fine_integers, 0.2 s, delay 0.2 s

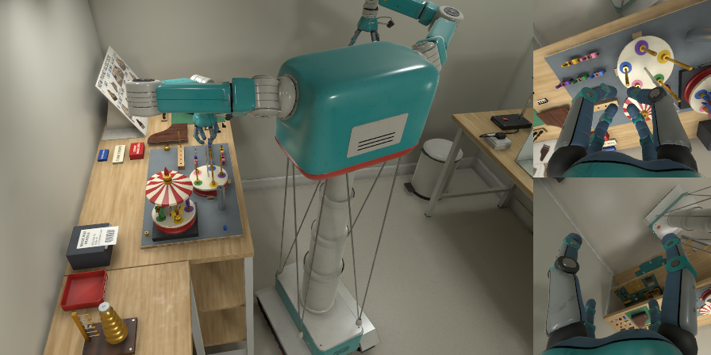R 446 -371 381, 0 0 -100, 0 100 0, 126, tips 0 -73 123, 72 0 123, 0 72 123, -72 0 123. L 339 364 186, 0 0 -100, -97 -23 0, 23, tips 0 18 123, 19 0 123, 0 -18 123, -19 0 123. Base. Camera -811 673 1010, 68 -33 -65, -42 -91 2
44609,-37061,38072,0,-31395,-7,12610,0,-7258,12321,7240,0,12327,0,7241,12326,-7241,0,12327,33894,36367,18604,-24652,19468,-51,2323,0,1830,12350,1880,0,12319,0,-1833,12299,-1873,0,12324,0,0,0

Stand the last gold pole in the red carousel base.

44678,-37053,38052,0,-31389,-7,12610,0,-7253,12323,7235,0,12329,0,7235,12329,-7235,0,12329,42847,39126,17271,-25923,17801,15,2385,0,1882,12349,1949,0,12317,0,-1850,12297,-1903,0,12331,-1,2,-3
